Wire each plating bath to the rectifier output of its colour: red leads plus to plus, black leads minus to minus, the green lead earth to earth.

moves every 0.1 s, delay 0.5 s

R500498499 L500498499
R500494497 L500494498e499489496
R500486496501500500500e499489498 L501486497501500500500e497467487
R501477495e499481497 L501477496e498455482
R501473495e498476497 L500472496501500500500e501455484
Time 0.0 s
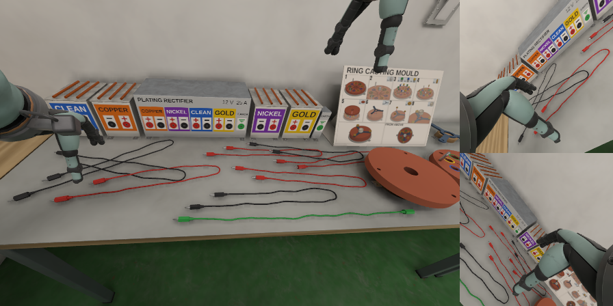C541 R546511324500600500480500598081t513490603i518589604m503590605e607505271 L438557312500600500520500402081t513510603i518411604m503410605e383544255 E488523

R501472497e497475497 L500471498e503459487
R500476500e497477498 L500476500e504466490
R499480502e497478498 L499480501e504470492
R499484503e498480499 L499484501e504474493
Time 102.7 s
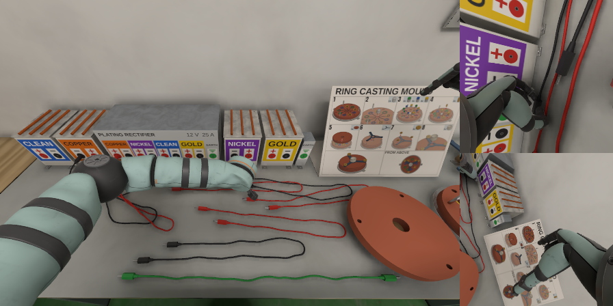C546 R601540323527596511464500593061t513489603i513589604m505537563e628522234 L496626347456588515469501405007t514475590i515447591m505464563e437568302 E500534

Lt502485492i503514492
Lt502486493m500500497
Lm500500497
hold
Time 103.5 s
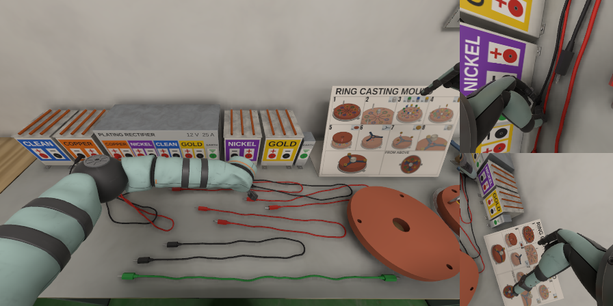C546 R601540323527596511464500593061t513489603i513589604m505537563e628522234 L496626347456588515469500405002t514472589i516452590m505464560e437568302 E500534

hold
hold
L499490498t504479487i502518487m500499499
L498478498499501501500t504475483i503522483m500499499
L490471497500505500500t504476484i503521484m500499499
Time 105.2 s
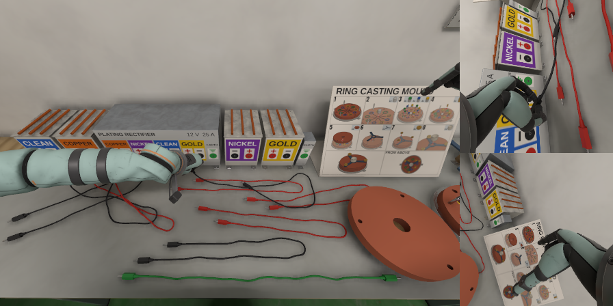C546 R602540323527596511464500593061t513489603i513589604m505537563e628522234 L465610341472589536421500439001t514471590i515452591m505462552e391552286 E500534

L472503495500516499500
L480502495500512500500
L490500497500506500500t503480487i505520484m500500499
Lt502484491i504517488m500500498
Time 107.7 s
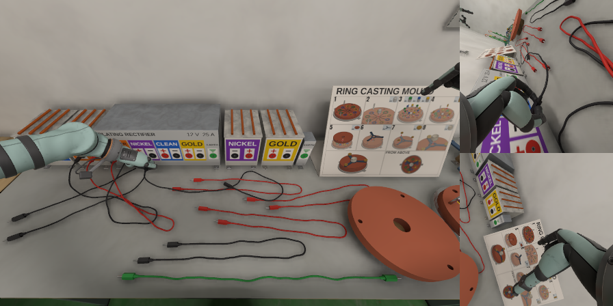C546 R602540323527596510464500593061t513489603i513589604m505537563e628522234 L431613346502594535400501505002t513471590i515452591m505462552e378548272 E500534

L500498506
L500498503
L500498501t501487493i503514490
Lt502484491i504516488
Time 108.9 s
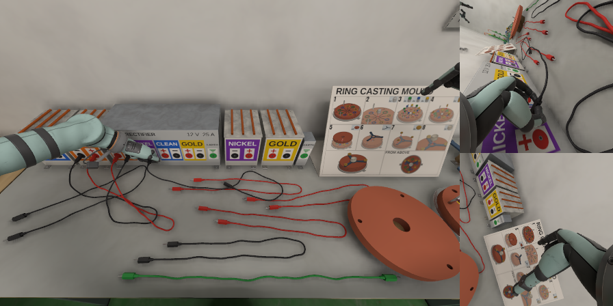C546 R602540323527596511464500593061t513489603i513589604m505537563e628522234 L432614354502594534400500505002t513471590i516452591m505462552e382551278 E500534

hold
L500498503t504474481i506525475
L499498505t505473480i507525474
L499498505
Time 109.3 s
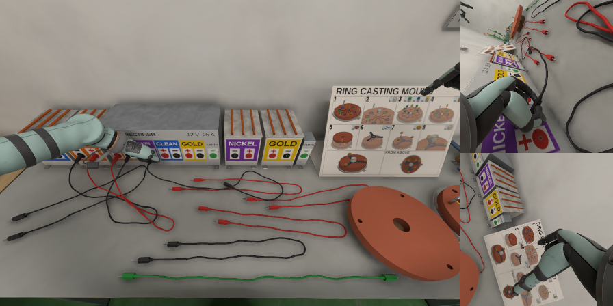C546 R602540323527596511464500593061t513489603i513589604m505537563e628522234 L432614354502594534400500505001t513471590i516452591m505462552e382551278 E500534

L500498506
L500498507
L499498508
L499499509
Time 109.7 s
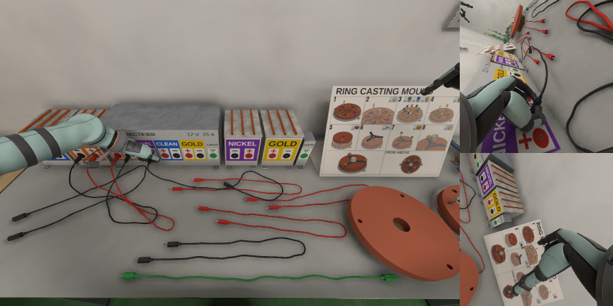C546 R602540323527596511464500593061t513489603i513589604m505537563e628522234 L432614354502594534400500505001t513471590i516452591m505462552e382551278 E500534

L499499509t503475482i507527473
L499498507t504474480i506526477
hold
hold
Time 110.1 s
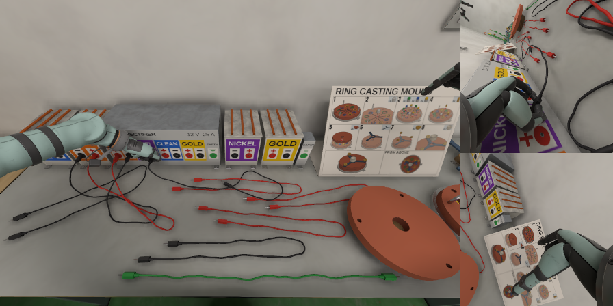C546 R602540323527596511464500593061t513489603i513589604m505537563e628522235 L432614356502594534400500506000t515470589i516451591m505462552e384552280 E500534

hold
L501497501t502481487i505522484
L501497499t500493497i501509496
L500498499t500501500i501500500
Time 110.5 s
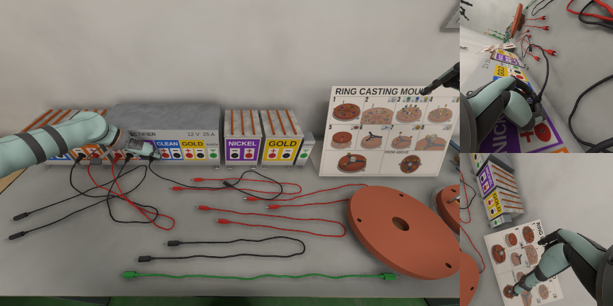C546 R602540323527596511464500593061t513489603i513589604m505537563e628522236 L431614358502594534400500506000t517468588i516451591m505462552e385553282 E500534

Lt500501500i501499500
Lt500501499i501499499
Lt500501500i500498499
Lt499503500i499497499
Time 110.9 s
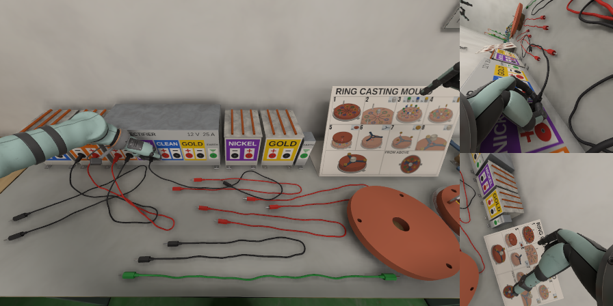C546 R602540323527596511464500593061t513489603i513589604m505537563e628522235 L431614358502594535400500506000t517469588i515451592m505462552e385553281 E500534

hold
hold
Lm500501503
L500493496t499501501m500501505
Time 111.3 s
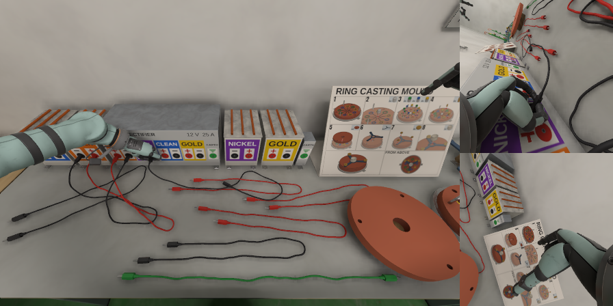C546 R602540323527596511464500593061t513489603i513589604m505537563e628522234 L431614357502594534400500505003t517471588i516449592m505462552e384552280 E500534

L500484492t499501502e496488496
L503477486500498500500t498501502m500500505
L509474481500496500500t499501501m500500505
L521478481501491500500
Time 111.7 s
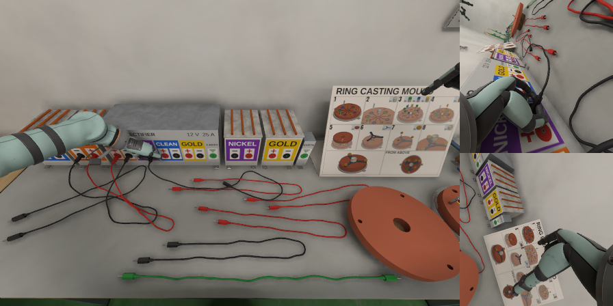C546 R602540323527596511464500593061t513489603i513589604m505537563e628522234 L431614357502594534400500505007t517474588i515446591m505462552e384552280 E500534

L536486485502483501500m500501503
L545492488502479501500
L546495489502480500500
L546497489502480500500
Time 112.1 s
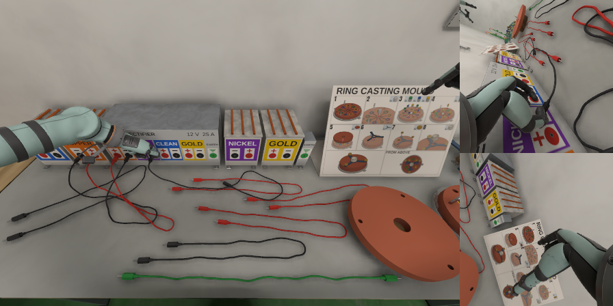C546 R602540323527596510464500593061t513489603i513589604m505537563e628522234 L432607353501594535400500503008t515475590i515446591m505463558e382547277 E500534

L547499489503479500500e525497525
L548501489504478501500
L548502490504477501500
L548504491503477500500
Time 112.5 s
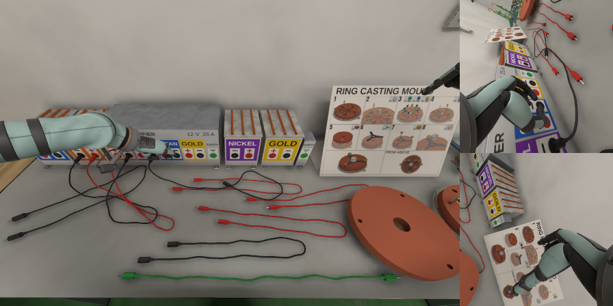C546 R602540323527596511464500593061t513489603i513589604m505537563e628522234 L448602347490593536403498477008t515475590i515446591m505464562e382537276 E500534

L548506490503477500500
L547509490503478501500e564510529
L543512490502480502500
L535513491502483502500
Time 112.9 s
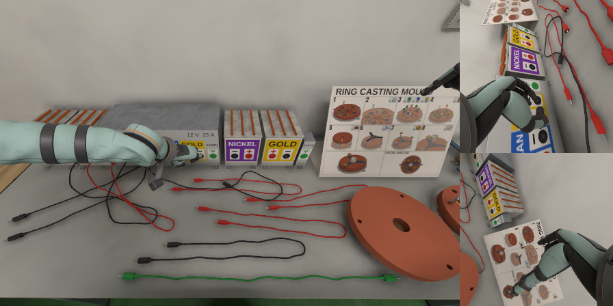C546 R602540323527596511464500593061t513489603i513589604m505537563e628522234 L469603342477591535415498448007t515475590i515446591m505464562e393535287 E500534

L521515494501490501500
L508513497501496500500
L501506498
L499501499500499499500
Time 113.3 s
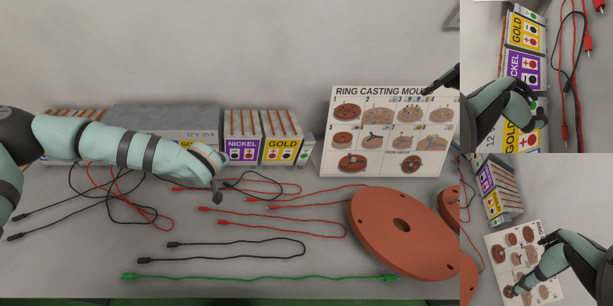C546 R602540323528596510464500593061t513489603i513589604m505537563e628522234 L490607337465589528437500422007t515475590i515446591m505464562e417540301 E500534

hold
hold
L499498499
hold
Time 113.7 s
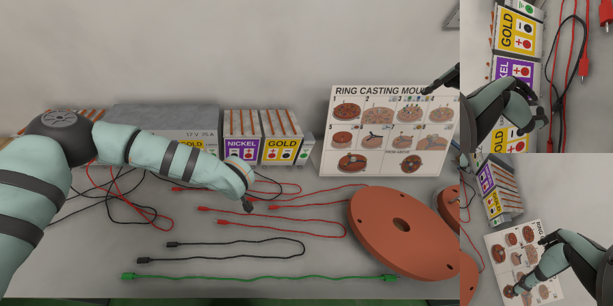C546 R601540323527596511464500593061t513489603i513589604m505537563e628522234 L498613335459588525448500415007t515475590i515446591m505464562e433545304 E500534

hold
hold
L498498499
hold
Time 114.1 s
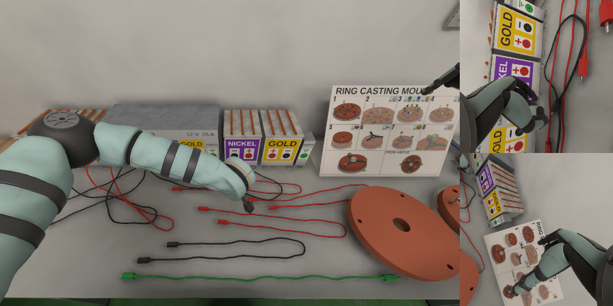C546 R601540323527596511464500593061t513489603i513589604m505537563e628522234 L498613335460588524448500414007t515475590i515446591m505464562e434546304 E500534

hold
L497508501t499502500i499498500
L495517502500501500500t499505500i499495500
L495517502
L496514501
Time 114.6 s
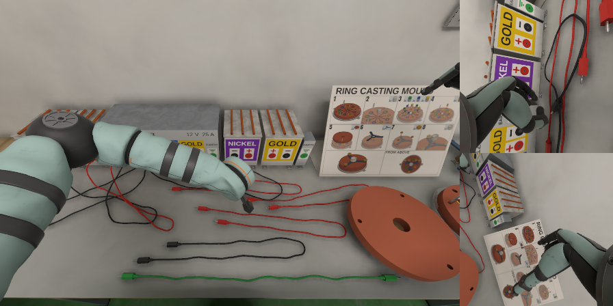C546 R601540323527596511464500593061t513489603i513589604m505537563e628522234 L498613335460588524448500414007t515475590i515446591m505464562e433546304 E500534

L498512500
L499510499
L499510499
L499509499
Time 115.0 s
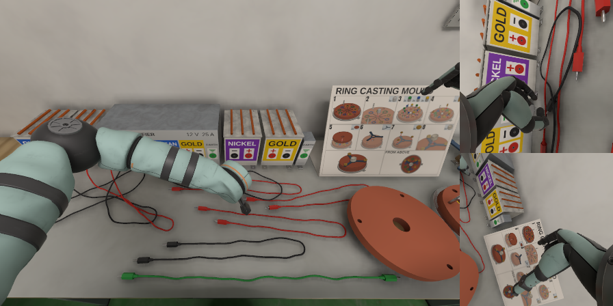C546 R601540323527596511464500593061t513489603i513589604m505537563e628522234 L497618336460588524448500415012t514478590i514443591m505464562e433548304 E500534

L498505499
Lt502501502
hold
Lt503502503
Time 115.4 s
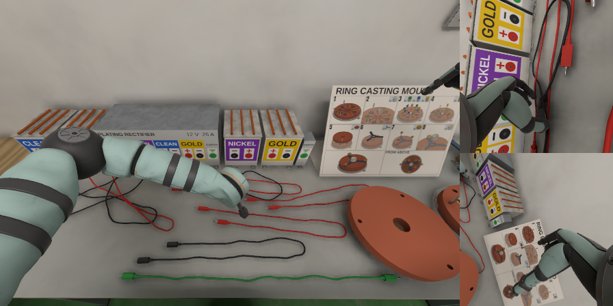C546 R602540323527596511464500593061t513489603i513589604m505537563e628522234 L496624337460588524448500415015t514480590i514441591m505464562e433553304 E500534

Li500502500
L499501500t502502502i500505500
hold
L499501500i501505500
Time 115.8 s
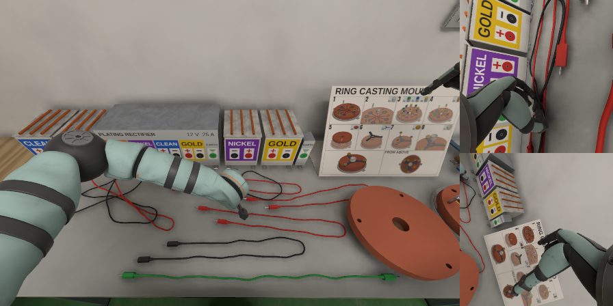C546 R601540323527596511464500593061t513489603i513589604m505537563e628522235 L496625337460588524448500415014t512479588i514441591m505464562e433555305 E500534

Li501505500
Li501505500
Li500505500
Li500505500
Lt502498501i500502499
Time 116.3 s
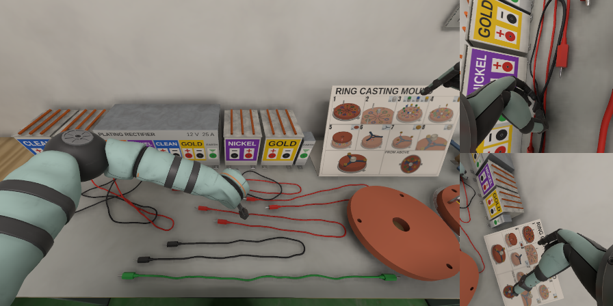C546 R601540323527596511464500593061t513489603i513589604m505537563e628522235 L496625337460588524448500415012t512480589i515445591m505464562e433554304 E500534

Lt503496500i501503498m500500499
Lt503495500i501503498m500500498
hold
Li500503499m500500498
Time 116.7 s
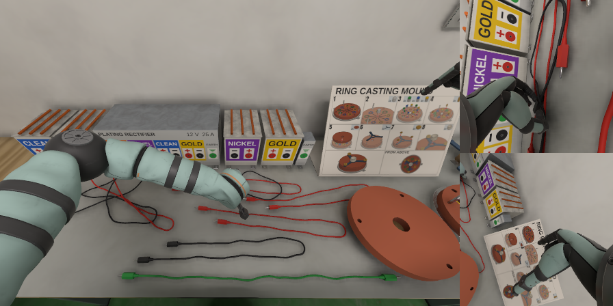C546 R602540323527596511464500593061t513489603i513589604m505537563e628522235 L497625337460588524448500415010t512480589i515450592m505464562e433554304 E500534

Lt502498500i500503499
Lt502497500i500504499
Lt503496499i501505498m500500499
Lt503496499i501506498
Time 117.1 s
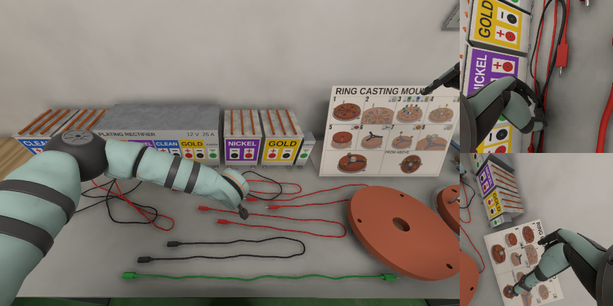C546 R602540323527596511464500593061t513489603i513589604m505537563e628522235 L497625337460588524448500415005t512476589i516453591m505464561e433554305 E500534

L497500498t503495498i501507497m500499498
L492495488t503494498i501508497e495494500
L487491478t503493498i502509496e490490499
L484488471t502492497i502510495m500500499e487491498
L483491470e488494498
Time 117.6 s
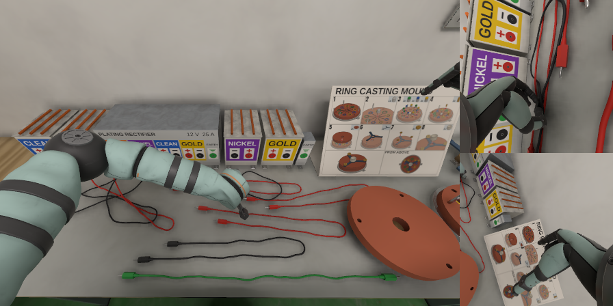C546 R602540323527596511464500593061t513489603i513589604m505537563e628522235 L497625337460588524448500415004t512475590i515453591m505464559e433554305 E500534

L488500478t500495499i500504499
L494507489t500495499i500505498
L498507496t501493498
Lt501492497i501506496
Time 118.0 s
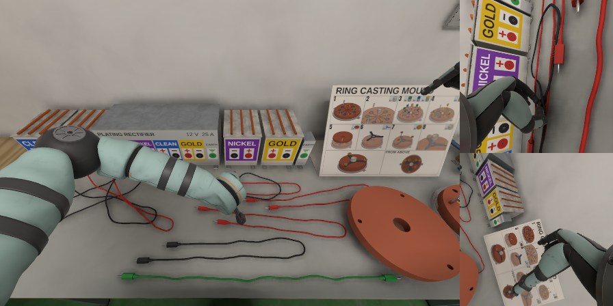C546 R601540323527596510464500593061t513489603i513589604m505537563e628522234 L493623331460588525447500415001t514473590i516455591m505463557e430552304 E500534

Lt501491496i501508495m500500499
Lt501491496i501509494
Lt502490495m500500499
Lt502489495i502510493m500500499
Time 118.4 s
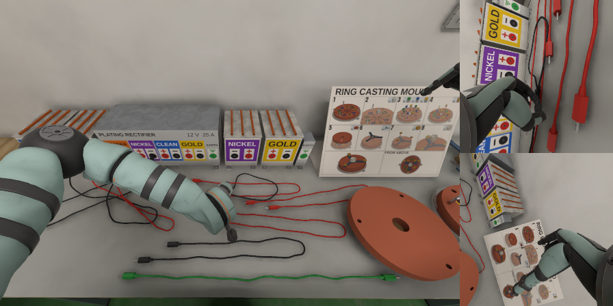C546 R602540323527596511464500593061t513489603i513589604m505537563e628522235 L489623323460588525448500415000t515469589i517460590m505463557e427552304 E500534

Lt502488494i502511492
L497499502500500499500t502488493m500500499
L493499505499500498500t502490495i502510493m500500498
L492499506499500498500t502487492i503513490m500499498
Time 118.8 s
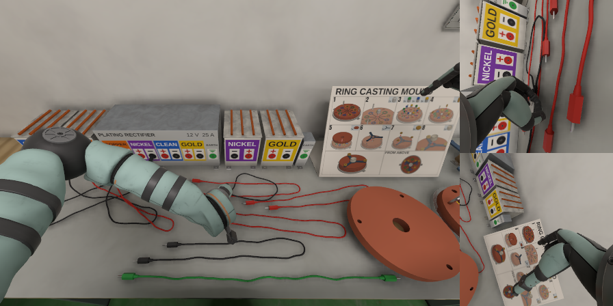C546 R602540323527596511464500593061t513489603i513589604m505537563e628522234 L489624323460588525448500415000t514468590i517460590m505463556e427552303 E500534

L493500506499500498500t502486492
L495500504t502485491i503514489
L497499501
Lt503485491
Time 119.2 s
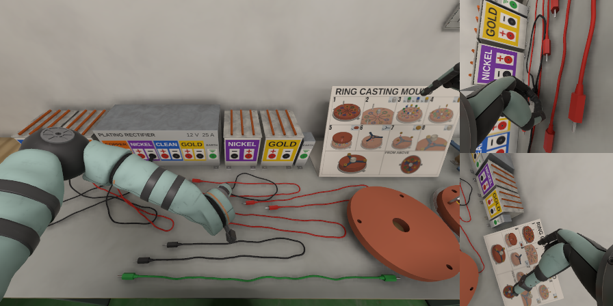C546 R602540323527596511464500593061t513489603i513589604m505537563e628522234 L488624323461589524448500415000t514468590i517460591m505463555e426552303 E500534

hold
hold
Li503514488
hold
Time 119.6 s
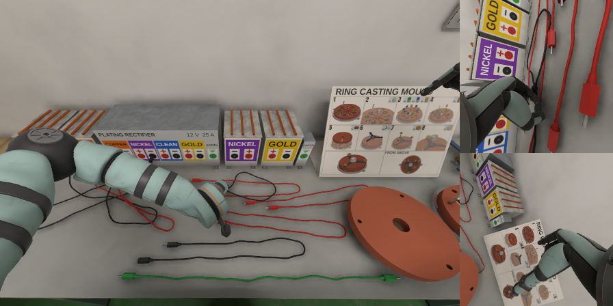C546 R602540323527596511464500593061t513489603i513589604m505537563e628522234 L486625326463590523448500415000t514468590i517460591m505462553e422552303 E500534

hold
Lt503486492i503513490
Lt501496503i500501503m500501502
Lt499519513i496476513m500501503
Lt499530513i496461513m500502507
Lt499531508i497458508m500501507
Lt500530502i498461500m500500505
Lt502523498i501470495m500499503
Lt504518497i501483495
Lt506512498i501492497
